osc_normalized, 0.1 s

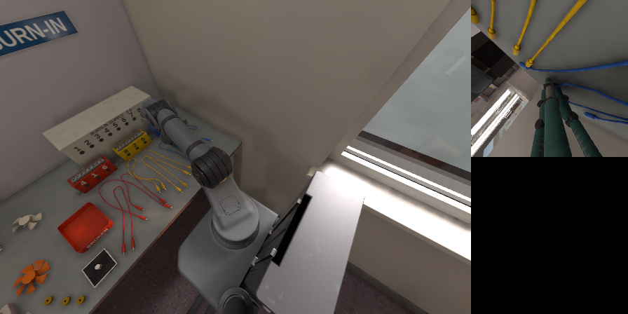R 436 -187 21, -82 -10 -57, 57 7 -82, 20. Base. Camera -18 110 725, 33 -47 -82, -82 -58 0

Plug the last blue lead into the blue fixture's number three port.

[0.000, 0.000, 0.000, 0.000, 0.000, 0.000, 1.00, 0.000, 0.000, 0.000]
